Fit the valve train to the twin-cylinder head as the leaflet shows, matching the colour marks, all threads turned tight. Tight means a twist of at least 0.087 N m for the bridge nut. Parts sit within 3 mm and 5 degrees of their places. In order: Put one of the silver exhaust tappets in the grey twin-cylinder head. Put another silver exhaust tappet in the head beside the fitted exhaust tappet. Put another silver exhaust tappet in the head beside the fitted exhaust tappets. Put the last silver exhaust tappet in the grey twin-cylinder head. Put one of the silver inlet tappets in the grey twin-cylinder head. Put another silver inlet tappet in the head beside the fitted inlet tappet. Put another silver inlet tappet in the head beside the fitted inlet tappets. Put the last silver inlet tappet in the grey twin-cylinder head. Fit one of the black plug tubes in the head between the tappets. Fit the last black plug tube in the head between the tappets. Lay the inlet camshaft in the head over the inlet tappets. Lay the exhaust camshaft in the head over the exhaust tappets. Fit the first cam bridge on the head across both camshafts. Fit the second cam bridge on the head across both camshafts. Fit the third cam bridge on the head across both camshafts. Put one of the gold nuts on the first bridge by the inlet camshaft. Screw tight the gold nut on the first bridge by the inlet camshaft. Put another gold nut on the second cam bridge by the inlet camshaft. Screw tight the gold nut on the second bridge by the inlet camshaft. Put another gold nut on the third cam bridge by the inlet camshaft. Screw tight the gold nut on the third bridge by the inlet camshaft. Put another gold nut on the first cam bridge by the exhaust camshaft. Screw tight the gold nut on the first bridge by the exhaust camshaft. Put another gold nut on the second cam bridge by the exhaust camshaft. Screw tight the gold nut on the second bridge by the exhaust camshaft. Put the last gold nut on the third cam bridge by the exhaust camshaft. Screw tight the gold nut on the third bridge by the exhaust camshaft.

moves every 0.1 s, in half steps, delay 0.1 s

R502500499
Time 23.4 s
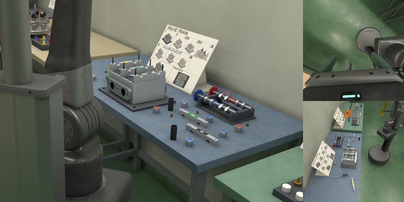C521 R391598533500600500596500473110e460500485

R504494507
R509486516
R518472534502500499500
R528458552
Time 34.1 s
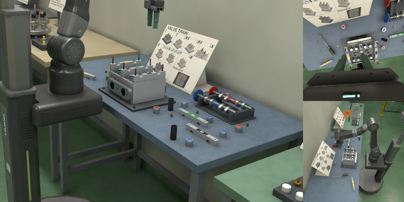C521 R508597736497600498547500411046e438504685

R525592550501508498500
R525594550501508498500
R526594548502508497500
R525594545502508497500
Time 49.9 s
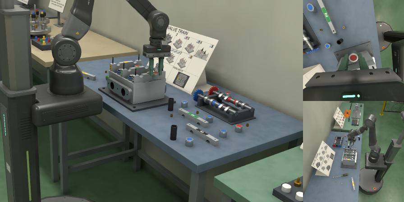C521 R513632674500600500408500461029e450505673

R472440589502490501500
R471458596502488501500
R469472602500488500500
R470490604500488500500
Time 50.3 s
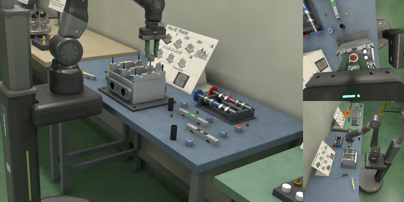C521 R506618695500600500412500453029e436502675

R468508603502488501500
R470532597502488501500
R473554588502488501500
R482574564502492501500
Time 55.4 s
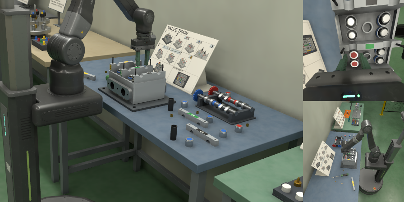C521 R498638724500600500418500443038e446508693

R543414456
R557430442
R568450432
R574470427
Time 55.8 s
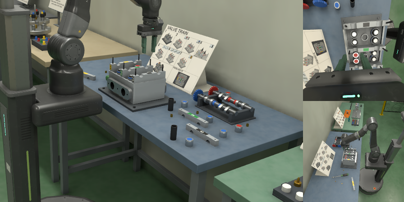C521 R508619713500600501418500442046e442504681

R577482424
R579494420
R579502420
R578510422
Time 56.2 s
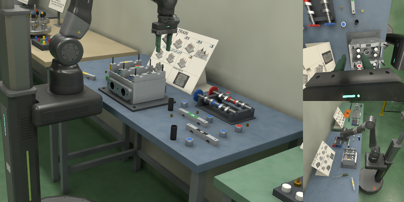C521 R523615699500600501418500442046e448506679

R578516422
R578520422
R578522425
R577526424
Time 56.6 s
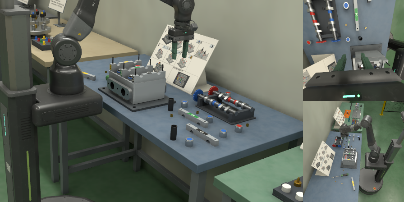C521 R543619680500600500418500442046e466512675

R576530425
R573532426
R573534426
R573536426
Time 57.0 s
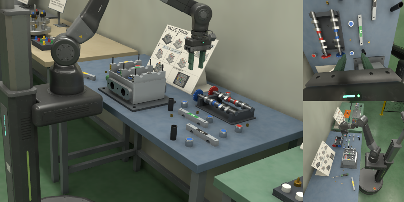C521 R557625666500600500418500442046e478519672

R572538427
R571538429
R571540429
R571544429
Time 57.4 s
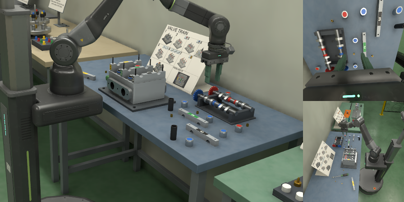C521 R574633650500600500418500443046e493531665

R569548431
R568552432
R565554435
R553554444
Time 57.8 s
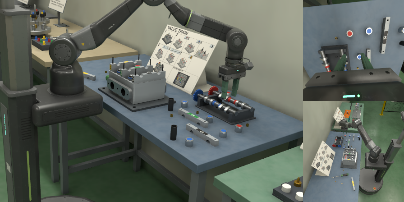C521 R589644634500600500418500443046e508548657

R540552457
R523542477
R507530493
R499514502
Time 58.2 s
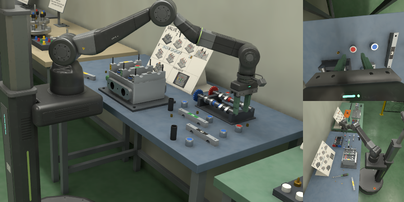C521 R599655625499600500418500443046e516564652

R496504502
R497500501
hold
hold
hold
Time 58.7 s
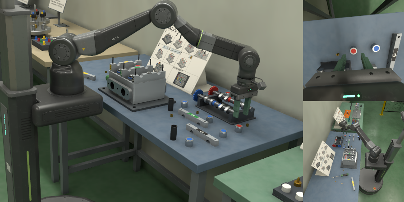C521 R599658625500600500418500443046e517565652

hold
hold
R496496502
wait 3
R497506501
R496518499
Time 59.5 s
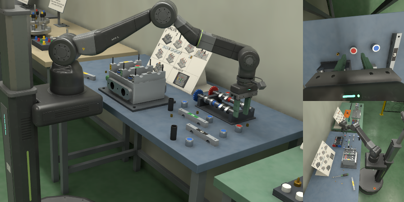C521 R599657625500600500418500442046e516565652

R496534499
R498544499500502500500
R498542499
R497534501
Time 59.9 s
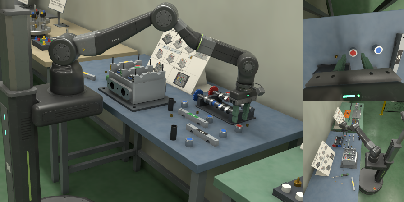C521 R599666625500600500418500443046e519570651

R497524501
R497518501
hold
hold
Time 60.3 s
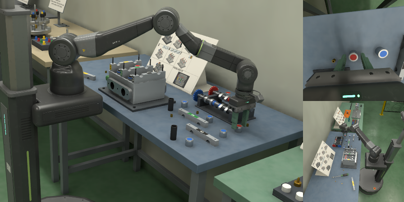C521 R599671625500600500418500443046e519572651

hold
R497498501500500500460
R497498501500500500460
R497498501500500500460
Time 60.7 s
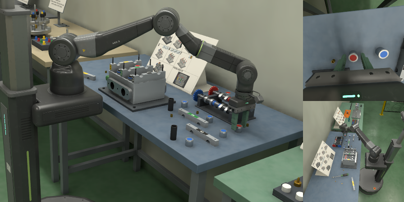C521 R599671625500600500418500443031e519572651

R497498501500500500469
hold
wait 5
R497484501
R496466502
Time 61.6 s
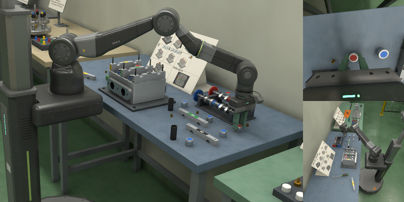C521 R599671625500600500418500443029e519572651

R485442512
R471426526
R456418541
R443422551
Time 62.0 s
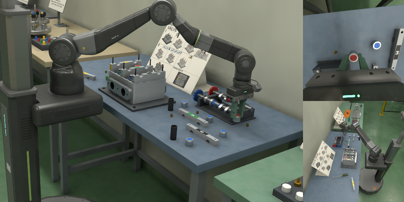C521 R595658629500600500418500443029e516563653

R435430558
R432436560
R429442564
R428444565
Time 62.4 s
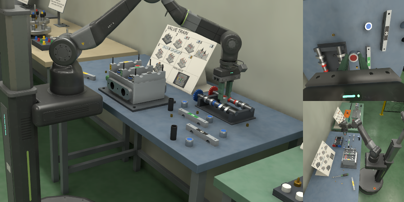C521 R580643643500600500418500443029e501538662

R427448567
R424452568
R423456569
R423458569
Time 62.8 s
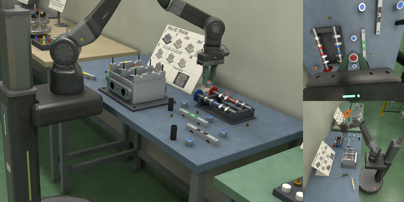C521 R564633657500600500418500443029e486524669

R423462569
R422464571
R421468573
R421470573
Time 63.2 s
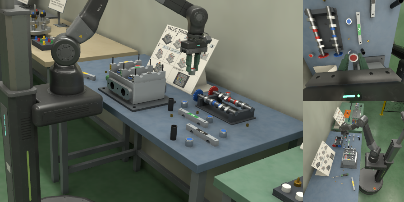C521 R550626671500600500418500443029e475517673

R419474571
R419478571
R418482573
R420488574
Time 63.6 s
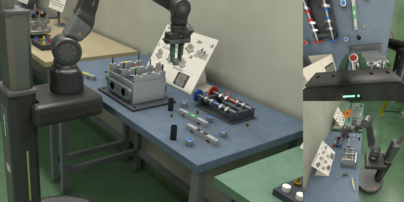C521 R533621686500600500418500443029e459509677

R420496574
R419506571
R423524569
R430540562
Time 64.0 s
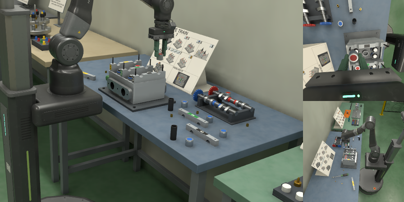C521 R514623704500600500418500443029e446505681

R451560545
R471570526
R488556511
R496534502
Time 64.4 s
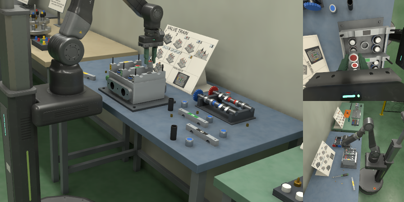C521 R506636711500600500418500443029e449508688

R498516499
R498508499
hold
hold
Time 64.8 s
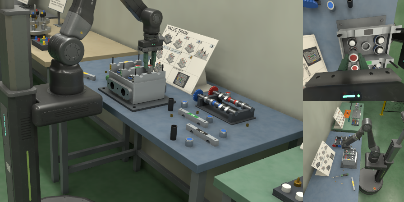C521 R506638711500600500418500443029e451509689

hold
hold
hold
R499500497
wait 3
R500502500
R500506500
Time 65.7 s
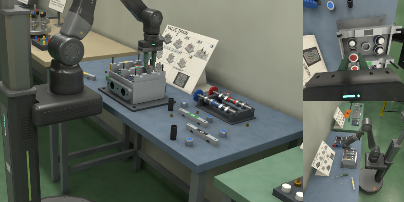C521 R507638711500600500418500443029e451509689

R500508500
R498510499
R498510499
R498510499
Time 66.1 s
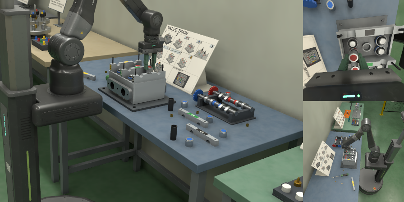C521 R507640711500600500418500443029e453509690

R499508497
hold
hold
R497502501
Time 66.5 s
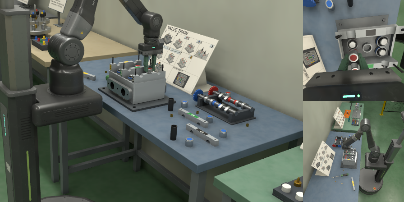C521 R507642711500600500418500443029e454510691

hold
R500500500
hold
R498500496
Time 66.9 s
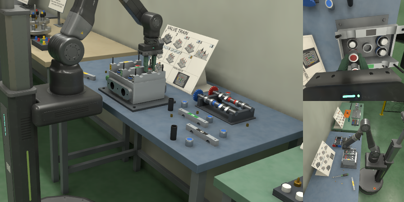C521 R507642711500600500418500443029e454510691

R497502498501498498500
R498504499
R500506500
R500508500
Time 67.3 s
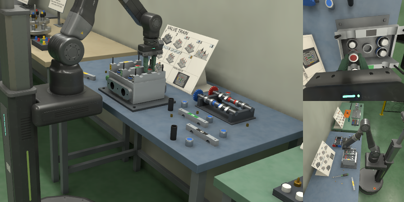C521 R507643711500600500418500442029e454510691

R498506499
R498506499
R498504499
R498502499
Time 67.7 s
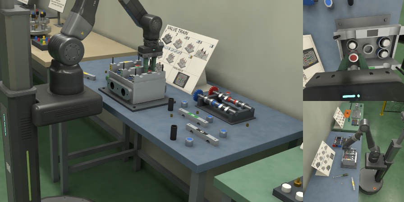C521 R507645711500600500418500443029e456511692

hold
hold
R498498499500500500510
R498498499500500500509
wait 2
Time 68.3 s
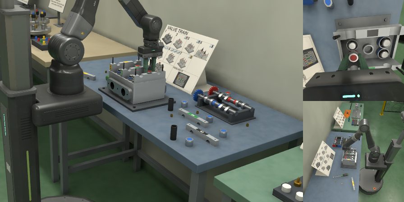C521 R507645711500600500418500442037e456511693

R500500500
hold
hold
hold
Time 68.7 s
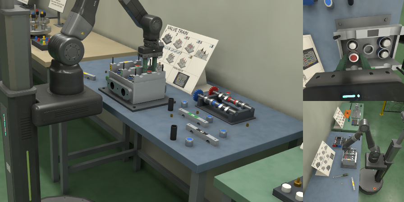C521 R507645711500600500418500442038e456511693

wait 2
R498486499
R501472498500502500500
R512464500500504500500
R529464503502508501508
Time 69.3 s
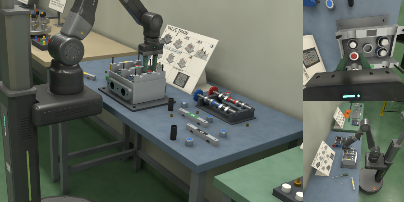C521 R508640711500600500417500444038e454510690

R561468506505514503500
R585476508505520503500
R600486511505522503500
R602492512508524503500
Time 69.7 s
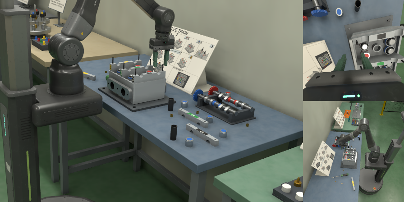C521 R525635713498600504411500455046e462513690

R602496512508524503500
R602500512506524502500
R602504512506524502500
R602504512509524501500
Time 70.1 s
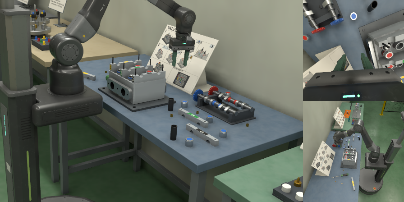C521 R545635716497600509405500470046e473519692

R602506512509524501500
R602510512507524500500
R602514512507524500500
R601516514508524498500
